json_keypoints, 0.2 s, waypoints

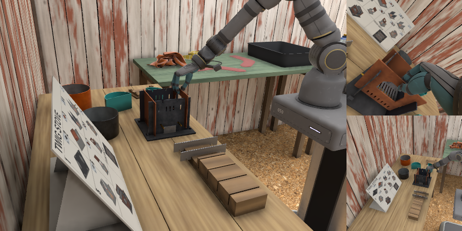R 476 -261 141, 18 -3 -98, 98 -9 18, 0, tips 11 36 104, 17 45 105, 6 46 105. Base. Camera 880 679 497, -34 -85 -41, -93 36 3
{"arm": {"points": [454.3, -256.9, 259.0, 465.8, -260.1, 139.1, 485.4, -261.9, 142.7], "thumb": [11.0, 36.0, 104.3], "index": [17.0, 44.7, 104.7], "middle": [6.0, 46.2, 105.1]}, "base": [0.0, 0.0, 0.000]}

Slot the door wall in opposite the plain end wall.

{"arm": {"points": [454.0, -256.8, 244.6, 465.7, -260.1, 124.8, 485.3, -261.9, 128.5], "thumb": [15.9, 67.9, 85.4], "index": [15.6, 24.4, 92.9], "middle": [4.2, 34.0, 98.1]}, "base": [0.1, -0.3, 0.000]}
